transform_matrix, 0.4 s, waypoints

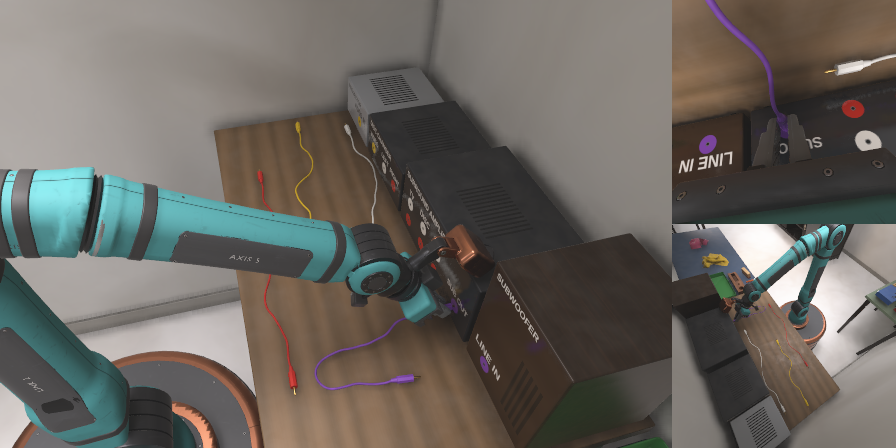R 625 134 839, 61 15 -78, -24 97 0, 11. Camera 435 -369 1580, 1 69 -72, 100 -2 0
matrix: -0.753 -0.240 0.613 0.625 -0.189 0.971 0.149 0.134 -0.631 -0.004 -0.776 0.839; gripper: 0.011

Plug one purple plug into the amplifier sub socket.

matrix: -0.752 -0.242 0.614 0.639 -0.189 0.970 0.151 0.137 -0.632 -0.003 -0.775 0.838; gripper: 0.000
